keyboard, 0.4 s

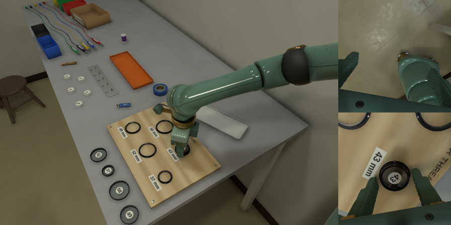R 34 625 456, 1 100 1, 28 -1 96, 54. L -242 402 -153, 0 100 0, 39 0 92, 110. Camera 658, -1 72 70, 100 2 0

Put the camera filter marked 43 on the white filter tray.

R> x5
